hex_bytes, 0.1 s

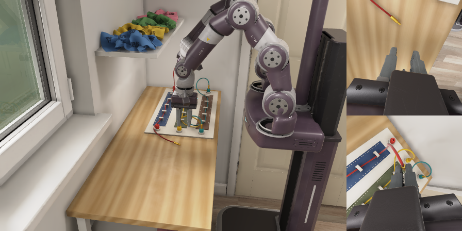R 57 522 1567, -6 71 70, 59 -54 60, 8. L 43 584 1080, 0 100 0, 99 0 -16, 30. Base. Camera 713, 0 46 89, 100 0 0

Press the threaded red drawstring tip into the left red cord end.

8447E393A827814A1BFFD800800800800800800AF5800800800
